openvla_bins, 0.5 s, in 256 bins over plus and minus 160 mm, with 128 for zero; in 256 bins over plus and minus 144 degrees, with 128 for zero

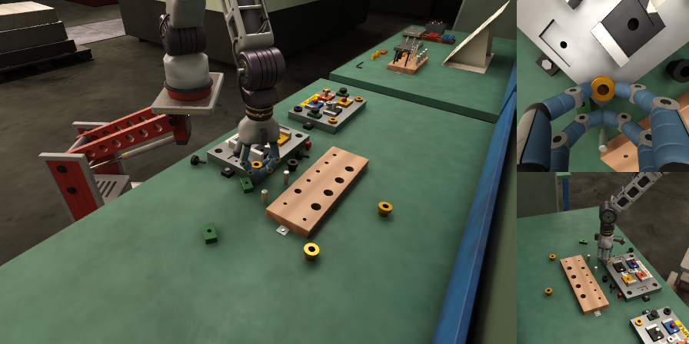R -1 -9 762, -2 78 62, 98 -12 18, 22, tips 18 -18 145, 18 20 146, -18 4 140, -18 -5 140. Base. Camera 503, 2 -79 -61

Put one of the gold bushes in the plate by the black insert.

128 129 129 128 128 128 46 128 96 147 128 171 160 128 156 151 128 100 151 128 128 128
